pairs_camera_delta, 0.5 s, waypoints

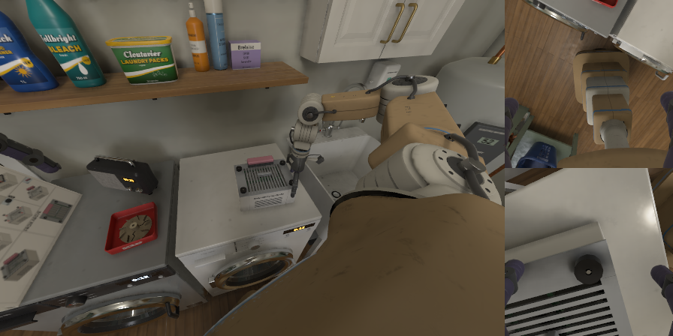R 164 54 688, 0 72 70, -15 69 -71, 117, tips 0 -68 146, 0 66 147. L -340 31 197, 0 72 70, 71 -49 51, 126, tips 0 75 146, 0 -74 147. Base. Head -45 44. Camera 646, 0 -72 -70

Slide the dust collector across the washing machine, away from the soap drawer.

R: position x=+0 y=-14 z=-13 thumb thumb_x=+0 thumb_y=-1 thumb_z=+0 index index_x=+0 index_y=+0 index_z=-1 | L: position x=+0 y=+0 z=+0
